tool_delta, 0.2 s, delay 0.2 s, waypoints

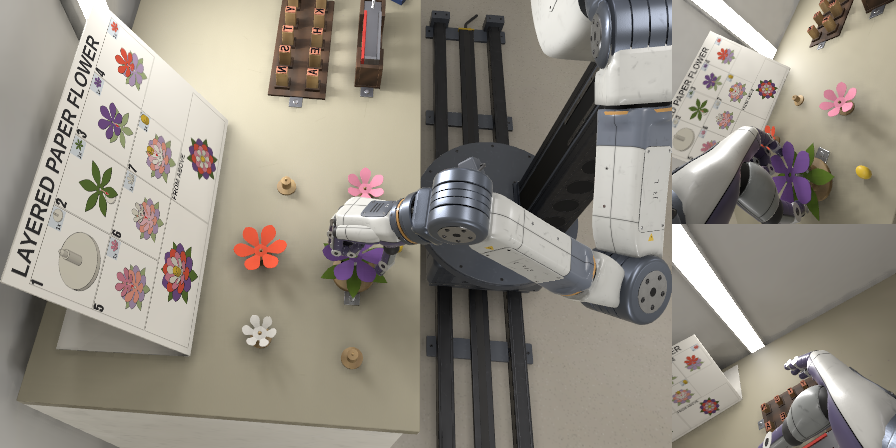R 44 596 832, -41 61 -68, -73 22 64, 96, tips 15 -12 123, 21 106 124, 4 106 125, -13 107 122, -28 104 102. L 60 783 363, -13 97 -21, 83 0 -55, 44, tips 15 -7 124, 15 -88 125, 6 -44 72, -10 -40 64, -21 -39 58. Camera 856, 3 89 46, 100 -4 0

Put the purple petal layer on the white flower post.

R500500500 L502500509500500500498t500498500i500501500m500500500r500500500l501500501
